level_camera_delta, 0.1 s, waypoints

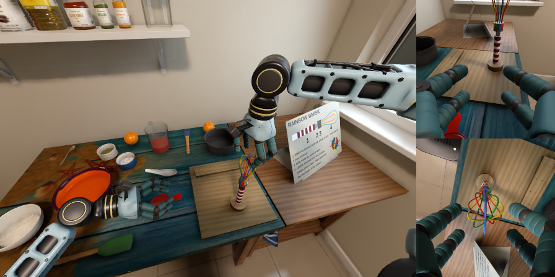R 122 323 314, -1 100 0, -52 -1 86, 53, tips 19 -35 131, 19 35 131, -19 35 131, -19 -35 131. L -128 452 257, 90 26 36, 37 0 -93, 40, tips 18 28 131, 19 -28 131, -19 -28 131, -19 28 131. Base. Camera 1389, 0 65 76, 100 0 0

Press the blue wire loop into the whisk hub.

R500524500500500501502t500500500i500501500m500501500r500500500 L500500500500500500501t500500500i500500499m500500500r500500500 B500500500
